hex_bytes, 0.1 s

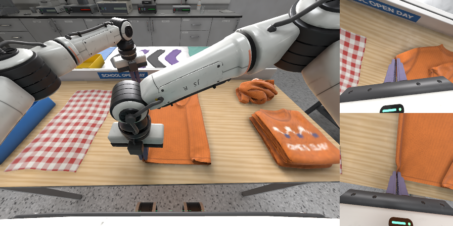R -92 399 151, -8 100 0, 100 8 1, 4. L -168 363 503, 0 100 9, 90 -4 44, 5. Base. Head 0 49. Camera 427, 0 75 66, 100 0 0

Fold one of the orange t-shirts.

7F98207D8851803802F597E784978B7E0844868F47800800800800800
